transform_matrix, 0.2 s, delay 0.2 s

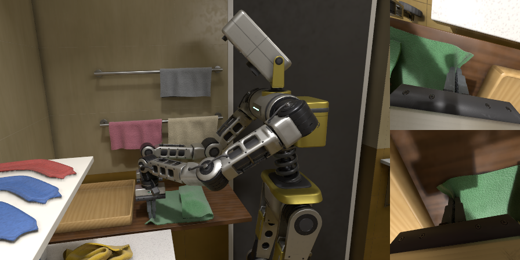R 542 -138 15, 0 0 -100, -99 -12 0, 3. L 519 29 15, 0 0 -100, 99 12 0, 3. Base. Camera 380 1007 571, -4 -97 -23, -100 5 -3
right matrix: 0.125 -0.992 -0.002 0.542 -0.992 -0.125 0.001 -0.138 -0.001 0.002 -1.000 0.015; gripper: 0.003
left matrix: -0.120 0.993 0.000 0.519 0.993 0.120 0.004 0.029 0.004 0.001 -1.000 0.015; gripper: 0.003
base: 0.000 0.000 0.000

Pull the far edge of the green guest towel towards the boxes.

right matrix: 0.126 -0.987 0.100 0.536 -0.992 -0.125 0.017 -0.140 -0.004 -0.101 -0.995 0.023; gripper: 0.001
left matrix: -0.128 0.987 0.098 0.516 0.992 0.128 0.008 0.029 -0.005 0.098 -0.995 0.026; gripper: 0.001
